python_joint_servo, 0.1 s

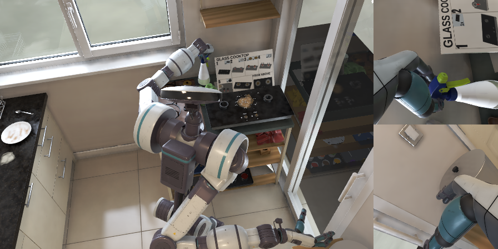R joints -40 -21 67 143 46 -17 89, 83 -616 250, 95 -27 -17, -29 -95 -12, 119, tips 21 -14 152, 30 130 154, 6 130 155. L joints 79 41 -47 74 30 -65 -8, 949 442 249, 20 54 -82, -94 34 0, 20, tips 22 -37 153, 30 -77 154, 6 -77 155. Torso joints 513. Base. Camera -701 -526 1660, 54 39 -74, 51 -86 -8
right.servo_j([-0.701, -0.364, 1.163, 2.493, 0.800, -0.294, 1.553])
right.gripper.move(0.119)
right.move_thumb(0.021, -0.014, 0.152)
right.move_index(0.030, 0.130, 0.154)
right.move_middle(0.006, 0.130, 0.155)
left.servo_j([1.372, 0.711, -0.821, 1.286, 0.530, -1.135, -0.134])
left.gripper.move(0.020)
left.move_thumb(0.022, -0.037, 0.153)
left.move_index(0.030, -0.077, 0.154)
left.move_middle(0.006, -0.077, 0.155)
torso.move(0.513)
base.move(0.000, 0.000, 0.000)

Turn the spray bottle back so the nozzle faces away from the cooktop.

right.servo_j([-0.700, -0.364, 1.163, 2.492, 0.799, -0.294, 1.552])
right.move_thumb(0.021, -0.013, 0.152)
left.servo_j([1.363, 0.748, -0.810, 1.289, 0.682, -1.051, -0.326])
left.gripper.move(0.005)
left.move_thumb(0.023, -0.056, 0.147)
left.move_index(0.030, -0.066, 0.151)
left.move_middle(0.006, -0.070, 0.151)
